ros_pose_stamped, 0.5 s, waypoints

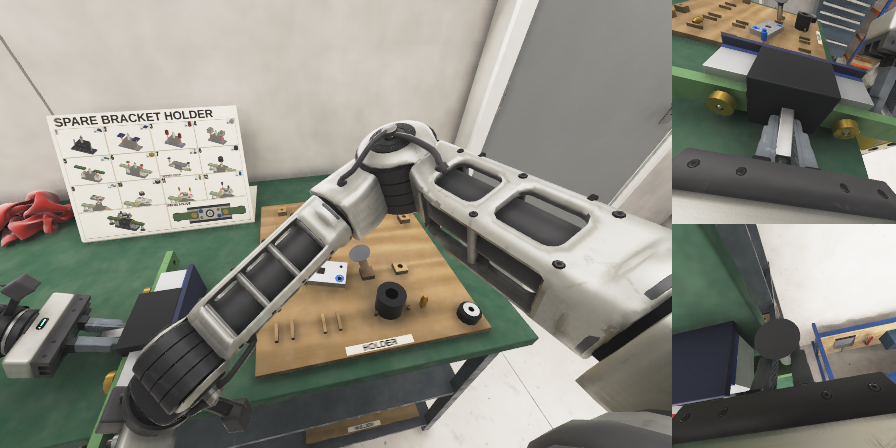R 278 184 839, 9 57 -82, -99 15 0, 16. L 437 225 832, -13 -88 -46, -99 15 0, 16. Base. Head -20 40. Camera 119 -29 1258, 72 -26 -64, -34 -94 0
right_pose: {position: {x: 0.2781, y: 0.1842, z: 0.8392}, orientation: {x: -0.621, y: 0.724, z: 0.197, w: 0.230}}
right_gripper: {position: 0.0165}
left_pose: {position: {x: 0.4371, y: 0.2251, z: 0.8320}, orientation: {x: 0.557, y: -0.650, z: 0.337, w: 0.392}}
left_gripper: {position: 0.0159}
base: {forward: 0.0000, left: 0.0000, turn_left: 0.000}
head: {pan: -0.350, tilt: 0.701}

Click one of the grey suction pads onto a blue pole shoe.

right_pose: {position: {x: 0.2797, y: 0.1953, z: 0.8391}, orientation: {x: -0.620, y: 0.724, z: 0.197, w: 0.229}}
right_gripper: {position: 0.0000}
left_pose: {position: {x: 0.4370, y: 0.2250, z: 0.8302}, orientation: {x: 0.558, y: -0.652, z: 0.336, w: 0.389}}
left_gripper: {position: 0.0000}
